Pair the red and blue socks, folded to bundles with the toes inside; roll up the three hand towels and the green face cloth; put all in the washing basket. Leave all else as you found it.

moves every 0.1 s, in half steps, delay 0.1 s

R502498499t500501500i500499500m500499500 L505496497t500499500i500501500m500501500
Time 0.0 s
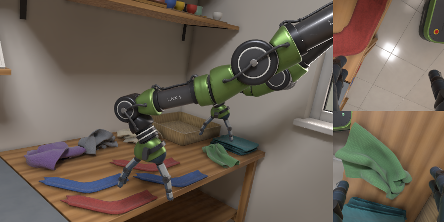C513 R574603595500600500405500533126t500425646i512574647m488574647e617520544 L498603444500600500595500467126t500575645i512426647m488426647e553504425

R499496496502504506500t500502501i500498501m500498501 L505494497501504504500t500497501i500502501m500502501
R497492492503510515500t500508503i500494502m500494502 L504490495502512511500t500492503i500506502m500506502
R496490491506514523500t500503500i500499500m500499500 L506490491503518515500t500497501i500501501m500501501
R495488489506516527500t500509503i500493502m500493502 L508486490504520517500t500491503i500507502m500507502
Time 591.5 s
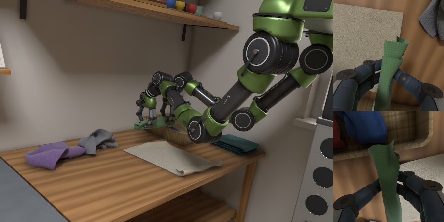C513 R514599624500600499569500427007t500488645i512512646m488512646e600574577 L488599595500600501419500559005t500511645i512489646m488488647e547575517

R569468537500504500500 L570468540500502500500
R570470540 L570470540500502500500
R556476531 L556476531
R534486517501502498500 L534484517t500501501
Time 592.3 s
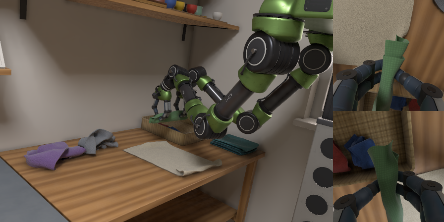C513 R530592633500600500566500425007t500488646i512512646m488512646e607577580 L504592604500600500420500560006t500512646i512489646m488488647e552573523

hold
hold
hold
B500496500
B500484499
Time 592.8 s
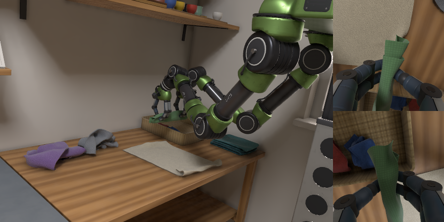C513 R530592633500600500566500425007t500488646i512512646m488512646e607577580 L504592604500600500420500560005t500511646i512489646m488488647e552573523

B501470499
B501462499
B501464499
B501475499
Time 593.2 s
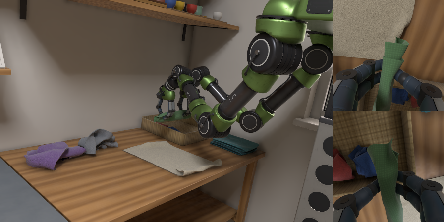C513 R537591641500600500566500425007t500488646i512512646m488512646e614577588 L511592612501600500420500560005t500511646i512489646m488488647e559573532

R495496490500500500500
hold
hold
R499498497
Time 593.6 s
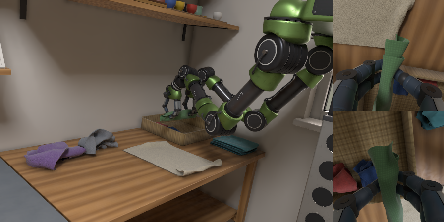C513 R542592647500600499566500425007t500488646i512512646m488512646e618577593 L516592618500600500420500560005t500511646i512489646m488488647e563573536

hold
hold
hold
hold
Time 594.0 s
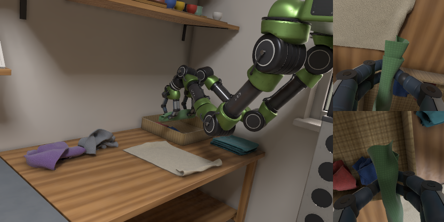C513 R542592647500600499566500425007t500488646i512512646m488512646e618577593 L515592618500600500420500560005t500511646i512489646m488488647e563573536

hold
hold
hold
hold
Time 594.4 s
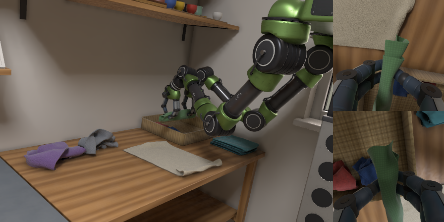C513 R542592647500600499566500425007t500488646i512512646m488512646e618577593 L515592617500600500420500560005t500511646i512489646m488488647e563573536

R522502521498506499500 L523502519498502499500
R542504543498512496500 L545504540498506496500
R559508561497516493500 L561506557496508495500
R563508566497518493500 L567508563496508495500
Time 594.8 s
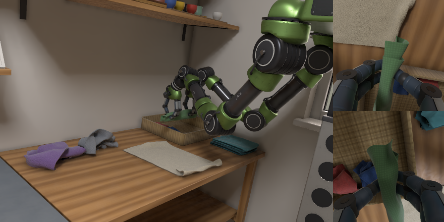C513 R545592650501600499564499423007t500488646i512512646m488512646e619577595 L518592620501600499421501561005t500511646i512489646m488488647e564572538

R563510566497518493500 L565510562494508494500
R560512562495518492500 L563512558494508494500
R555518559495516492500 L557518555495508492500
R551524554495512492500 L556524554495506492500
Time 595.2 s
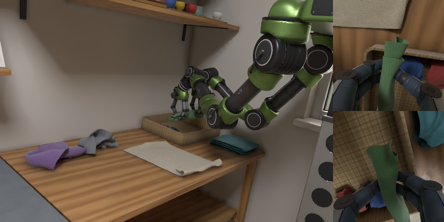C513 R555594661504600496555494417007t500488646i512512646m488512646e622577599 L529594631504600495424506565005t500511646i512489646m488488647e567567545

R548532552494508491500 L552532549494506491500
R548534552494508491500 L551534546494506491500
R546536550494508491500 L549536545494506491500
R544534547494508491500 L546532543495504492500
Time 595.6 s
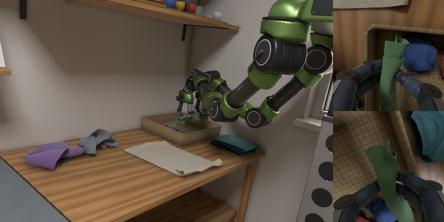C513 R564599671509599492549488414007t500488646i512512646m488512646e624576604 L539599641509599491427513567005t500511646i512489646m488488647e569561552

R530522531 L531522529
R516510515 L518510513499502497500
R504502500501500498500
hold
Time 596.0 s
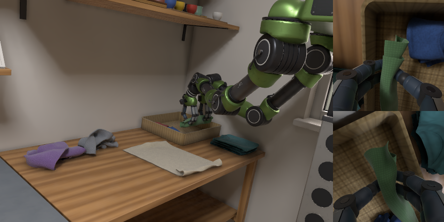C513 R570604678512599488546484413007t500488646i512512646m488512646e625574607 L545604647512599488429517568005t500511646i512489646m488488647e571555557

R500498496
hold
R501510498 L499510497499500497500
R503530499498500496500 L500530500498500496500
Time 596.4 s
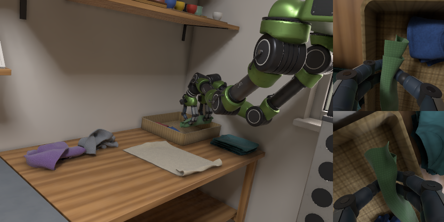C513 R570604678513599488546484413007t500488646i512512646m488512646e625574607 L545604647513599488429517569005t500511646i512489646m488488647e571555557

R503548499496500495500 L500548500497500493500
R502556501494500494500 L502556501497500493500
R502554501496500495500 L503554499496500495500
R502546501498500496500 L503548499498500496500
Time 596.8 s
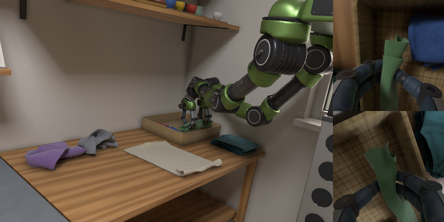C513 R570611678515598486545481413007t500488646i512512646m488512646e625575607 L545611647516598486430521568005t500511646i512489646m488488647e570553559

R503538499499500497500 L501540498
R501534498 L499534497
R500532496498500499500 L500532496498500499500
R499532497 L500530496
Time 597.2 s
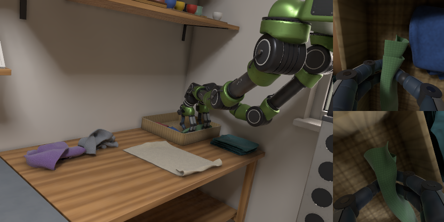C513 R571619678517597485545478413007t500488646i512512646m488512646e626575607 L545619648517597485430523568005t500511646i512489646m488488647e569550560

R499526497 L500524496
L500514496
hold
Rm500500501
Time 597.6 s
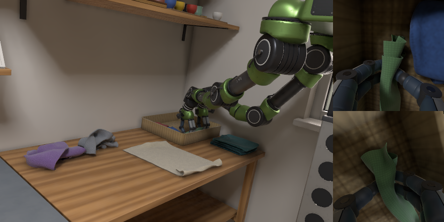C513 R570624678518597484545477413007t500488646i512512646m488512646e626575607 L545624648518597484430524568005t500511646i512489647m488488647e568547562

hold
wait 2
Ri500499500
L502496494
hold
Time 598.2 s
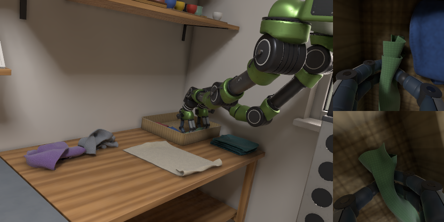C513 R570624678517597484545478413007t500488646i512512646m488512647e626575607 L545624648518597484430524568005t500511646i512489647m488488647e568547562

hold
Rm500499500
Rt500501500
hold
hold
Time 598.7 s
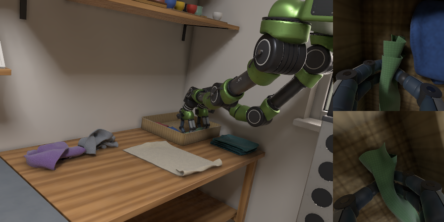C513 R570624678517597484545478413007t500488646i512512646m488512647e626575607 L545624648518597484430524568005t500511646i512489647m488488647e569548562

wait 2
Rt500498500i500502500m500501500 Lt500502500i500499500m500499500
Rt500495500i500504500m500504500 Lt500504500i500497500m500498500
Rt500495500i500504500 L500498496t500505500i500496500m500497500
Li500497500
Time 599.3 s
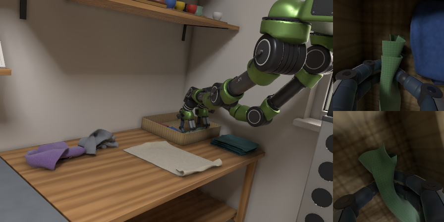C513 R570624678517597484545478413007t500488646i512512646m488512647e626575607 L545624648518597484430524568006t500512646i512489647m488488647e569548562

Rt500498500m500502500
Rt500496500i500504500m500504500 Lt500504500i500496500m500496500
Rm500504500
hold
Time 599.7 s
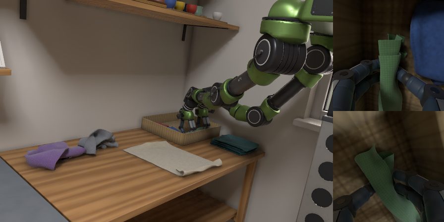C513 R570624678517597484545478413017t500482646i512516646m488516647e626575607 L545624648518597484430524568015t500516646i512485647m488485647e568548562

hold
Rt500496500i500504500m500504500 Lt500504500i500496500m500496500
hold
hold
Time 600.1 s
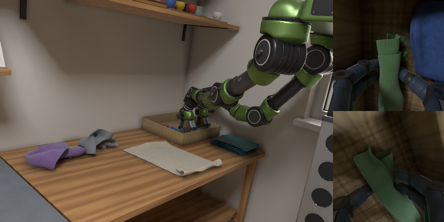C513 R570624678517597484545478413025t500479646i512520646m488521647e626575607 L545624648518597484430524568023t500521646i512481647m488480647e568548562

Rt500498500
Rt500494500i500504500m500504500 Lt500504500i500496500m500496500
Rt500494500
Rt500494500
Rt500495500 Lt500503500
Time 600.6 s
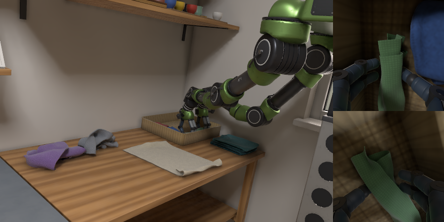C513 R571624678517597484545478413033t500474645i512525646m488525647e626575607 L545624648518597484430524568031t500524645i512476647m488476647e568547562

Rt500492500i500504500m500504500 Lt500506500i500496500m500496500
R500500500 Lt500506500
Rt500493500 Lt500506500
Rt500495501 Lt500505500
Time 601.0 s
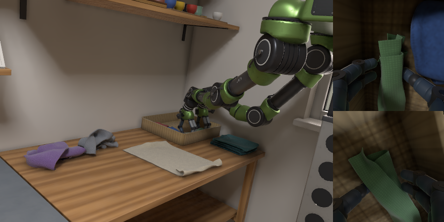C513 R570624678517597484545478413042t500469645i512528646m488528647e626575607 L545624648518597484430524568038t500528645i512473647m488473647e568547562

Rt500492501i500504500m500504500 Lt500508500i500496500m500496500
Rt500492501
Lt500507501
R499502497499500497500t500493501
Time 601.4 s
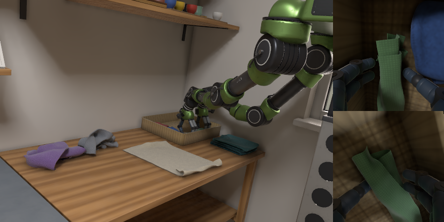C513 R570624678517597484545478413048t500466645i512531646m488532647e626575607 L545624648518597484430524568046t500533645i512470647m488469647e568547562

L499502497
Rt500495501
hold
hold
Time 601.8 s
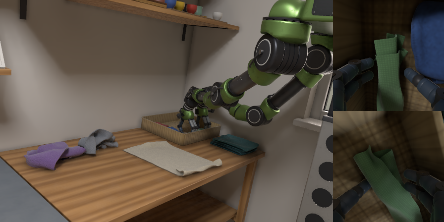C513 R570623678518597484545478413051t500464645i512533646m488533647e625574607 L545624648517597484430524568048t500534645i512468647m488468647e568547562

Rt500496501 Lt500504501
R500502500499500502500t500493500i500503500m500503499 L500500496
R495502504501500503500 L500498496500500500500t500503501
R493498507504500505500t500490500i500505500m500505500 L500494496502500501500
R492494509504500505500i500504500 L500490496503500502500
R493486507506500506500 L499482497505500503500
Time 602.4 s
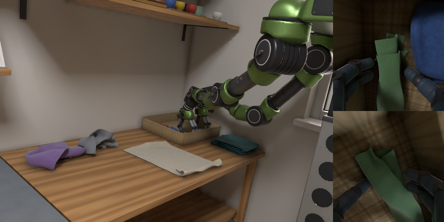C513 R570623679516598485545479413058t500460645i512535646m488536646e625574607 L545623648517597485430523568050t500535646i512468647m488468647e569548562

R494474506506500506500 L501470498504500505500t500498500
R496462502506500506500t500503500 L500462496506500506500t500497500
R498452499506500506500t500505500 L500454496506500506500
R498442496505500508500t500505500 L499444494506498506500
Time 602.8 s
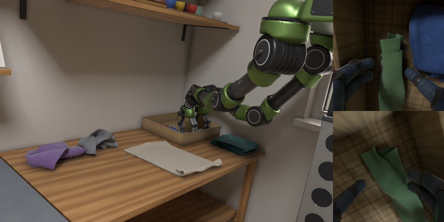C513 R568620681513598488546484413066t500455645i512538646m488538647e626575607 L545620648515598487430519568049t500535646i512468647m488468647e570553559

R498432492506500509500 L497432493507498507500
R499420490506500509500t500502500 L494422491506498509500
R500414486507500507500 L493416489506498509500
R500426486506500506500 L494426491506498506500
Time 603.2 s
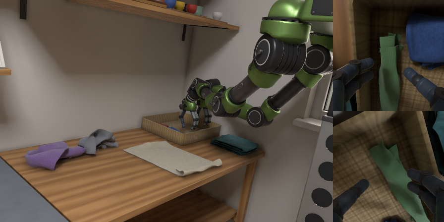C513 R568609680508599492546489412061t500460645i512538646m488538647e627575606 L545609647510599492428513568048t500534646i512468647m488468647e571557556

R500454488 L497454493
R502480494502500501500
hold
hold
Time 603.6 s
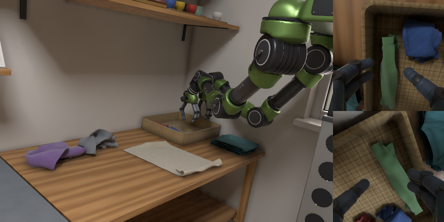C513 R568600679505600495547493412060t500460645i512538646m488538647e626576606 L544600647508600494427510568048t500534646i512468647m488468647e572558555

hold
R482484477504496505500t500503500i500497500m500497500 L475484472505494508500t500499500i500501500m500501500
R461470457510494511500t500504500 L450472452510488514500t500498499
R447460441513490513500t500503500m500497500 L431462433514484516500t500495498i500503499m500504499
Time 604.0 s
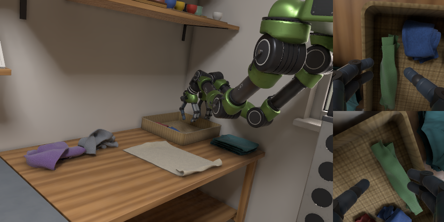C513 R567599679505600495547494412060t500461646i512538646m488538647e626576606 L543599646507600495427509568048t500533646i512468647m488468647e571559554

R442458438515490514500t500505500i500495500m500495500 L426460430514482516500t500497500i500502500m500502500
R441460437515490514500t500505500i500495500m500495500 L424460429514482516500t500497500i500503500m500503500
R440464438512490515500t500505500i500495500m500495500 L422464432513482517500t500501500i500499500m500499500
R432472438510492514500t500502500i500499500m500498500 L421472431512484515500t500501500i500500501m500499500
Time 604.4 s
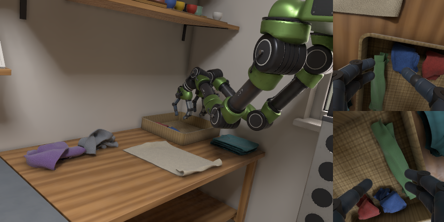C513 R559593670498600503552503414051t500465646i512534646m488534647e625578600 L532593636499600502421498561042t500530645i512470646m488471646e569568545

R426480437511494512500t500506499i500496499m500495499 L416480431511486512500t500501500i500501500m500501500
R420488435511494509500t500502500i500499500m500498500 L413488431511486509500i500501500m500501500
R418492434511494509500t500505499i500496500m500496499 L412492430511486509500
R416494435510494511500t500499500i500499500m500501500 L412494430511486509500
